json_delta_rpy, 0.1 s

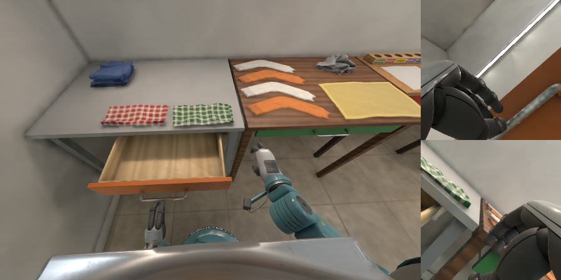R 396 -176 839, 52 -2 -85, 85 -3 52, 42, tips 15 18 124, 21 75 125, 4 75 125. L 274 167 742, 98 0 -19, -19 0 -98, 6, tips 16 -39 123, 23 -60 125, 3 -59 125. Base. Head -3 54. Camera 164 -4 1294, 58 -3 -81, -5 -100 0

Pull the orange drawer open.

{"right": {"position": {"x": 8.1, "y": -0.8, "z": 3.7}, "rotation": {"roll": 0.0, "pitch": 0.1, "yaw": 1.4}}, "left": {"position": {"x": 1.3, "y": -0.5, "z": 16.3}, "rotation": {"roll": 0.3, "pitch": 2.5, "yaw": 0.1}, "grip": 0.36, "thumb": {"thumb_x": -0.9, "thumb_y": 6.8, "thumb_z": 0.4}, "index": {"index_x": -0.6, "index_y": -5.7, "index_z": 0.3}, "middle": {"middle_x": 0.0, "middle_y": -5.0, "middle_z": 0.3}}}
